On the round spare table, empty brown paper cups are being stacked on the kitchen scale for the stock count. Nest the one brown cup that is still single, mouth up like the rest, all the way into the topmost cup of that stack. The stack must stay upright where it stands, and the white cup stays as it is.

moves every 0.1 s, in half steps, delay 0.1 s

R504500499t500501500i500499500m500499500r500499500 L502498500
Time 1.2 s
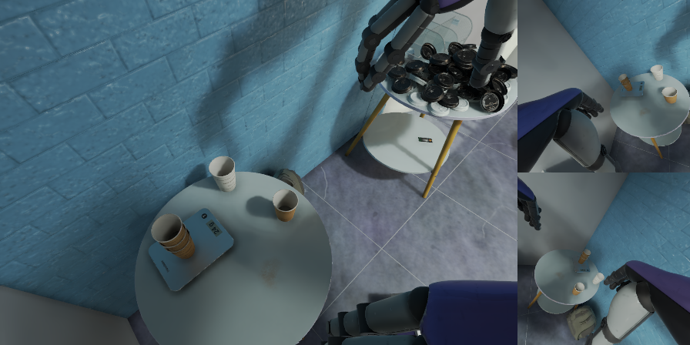C554 R575576354500600500400500508168t526481716i537682718m507683719r478684713l451681680e712482422 L545593250500600500600500492168t526519716i537318718m507317719r478316713l451319680e570526126

R506506507498500502500t500509501i500491501m500491500r500491500l500494504
R506522517495500507500t500512501i500486501m500488500r500488500l500491505
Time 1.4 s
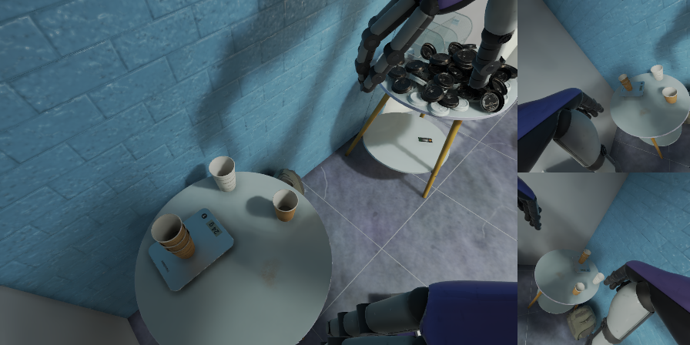C554 R575576354500600500400500508168t526483716i537681719m507682719r478683713l451680680e711482422 L545593250500600500600500492168t526519716i537318718m507317719r478316713l451319680e570526126

R508544527490500512500t500515501i500487500m500488500r500488500l500493504e504548528 L504498501
R507562535487498515500t500513500i500489500m500488500r500488500l501496502e518556529
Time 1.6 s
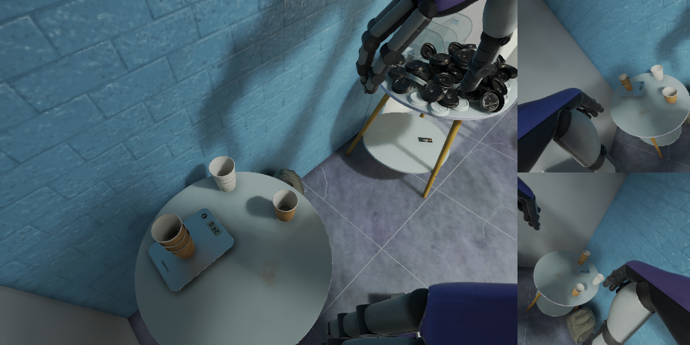C554 R575580355497600498400497508153t526492717i537670720m507673719r478673713l451674684e713486425 L545593249500600500600500492168t526519716i537318718m507317719r478316713l451319680e570526126

R504570538487496517500t500513500i500488500m500488500r500488500l501492504e519574535
R499576535489498517500t500512500i500487500m500488500r500488500e508566529
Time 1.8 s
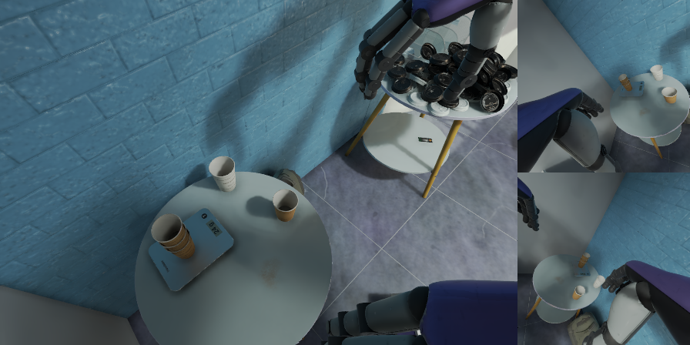C554 R574587358490599491401491506137t526501718i537663719m507666719r478666713l451671685e719495429 L545593250500600500600500492168t526519716i537318718m507317719r478316713l451319680e570526126

R493582534491498516500t500506500i500490500m500488500r500488500l500492503e494554522
R485588526491498514500t500505500m500495500r500495500l500493503
